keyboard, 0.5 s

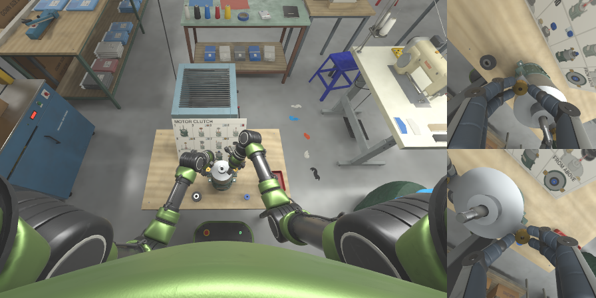R 62 881 332, 0 100 0, 71 0 70, 20, tips 0 -19 145, 12 17 147, -12 18 147. L -80 881 334, 0 100 0, 63 -1 78, 19, tips 0 18 145, 12 -18 147, -12 -18 147. Base. Head 0 63. Camera 1824, 0 89 45, 100 0 0

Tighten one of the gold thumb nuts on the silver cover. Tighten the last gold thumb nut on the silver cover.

R> a1 f1 w1 e45 x20 thumb 0 14 -7 index 0 -11 -5 middle 0 -11 -5 L> d1 s1 e45 x19 thumb 0 -13 -6 index 0 10 -4 middle 0 9 -3
